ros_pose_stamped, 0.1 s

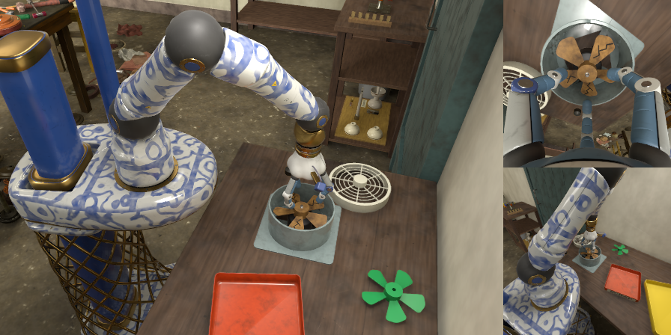R 460 2 123, 1 1 -100, -98 18 -1, 67, tips 0 -42 147, 36 21 147, -36 21 147. Base. Camera 404 -755 879, -8 74 -66, 99 10 0
pose: {position: {x: 0.4597, y: 0.0015, z: 0.1228}, orientation: {x: -0.641, y: 0.767, z: 0.002, w: 0.008}}
gripper: {position: 0.0673}
thumb: {thumb_x: 0.0000, thumb_y: -0.0417, thumb_z: 0.1469}
index: {index_x: 0.0362, index_y: 0.0212, index_z: 0.1466}
middle: {middle_x: -0.0358, middle_y: 0.0207, middle_z: 0.1467}
base: {forward: 0.0000, left: 0.0000, turn_left: 0.000}

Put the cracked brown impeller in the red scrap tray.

pose: {position: {x: 0.4597, y: 0.0014, z: 0.1176}, orientation: {x: -0.641, y: 0.767, z: 0.001, w: 0.002}}
gripper: {position: 0.0609}
thumb: {thumb_x: 0.0000, thumb_y: -0.0367, thumb_z: 0.1469}
index: {index_x: 0.0322, index_y: 0.0182, index_z: 0.1466}
middle: {middle_x: -0.0318, middle_y: 0.0177, middle_z: 0.1467}
base: {forward: 0.0001, left: 0.0000, turn_left: 0.000}
